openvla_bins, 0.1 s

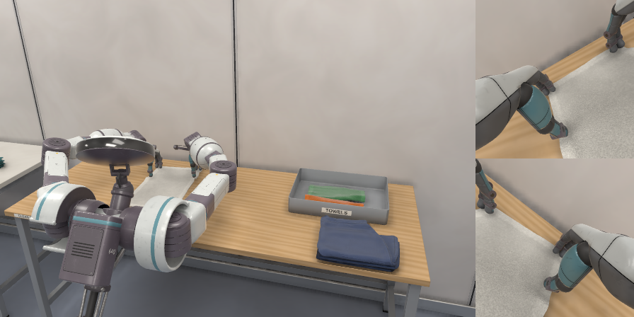R -234 68 2323, -2 91 41, 13 -41 91, 69, tips 22 13 153, 29 102 154, 5 102 154. L -469 62 2348, 7 92 39, -23 40 -89, 95, tips 22 0 153, 30 -115 154, 6 -115 154. Base. Camera 1799, -2 -92 -40

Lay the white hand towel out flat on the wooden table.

128 127 129 128 128 128 175 128 127 128 128 130 128 128 129 128 128 128 128 128 128 128 219 128 128 128 128 128 128 128 128 128 128 128 128
